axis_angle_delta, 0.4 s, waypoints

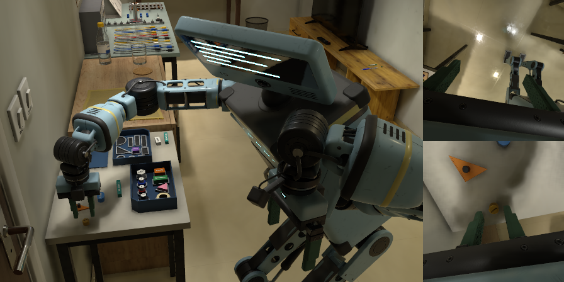R 621 -188 822, 0 0 -100, -98 20 0, 35. L 297 362 1095, 0 0 -100, 0 -100 0, 110. Base. Camera 636 839 1641, -32 -80 -52, -93 37 0

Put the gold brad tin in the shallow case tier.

right position: -0.1 0.1 -2.3; rotation: 0.19 -0.89 -0.42 0.1
left position: 0.0 0.0 0.0
base: 0.0 0.0 0.0
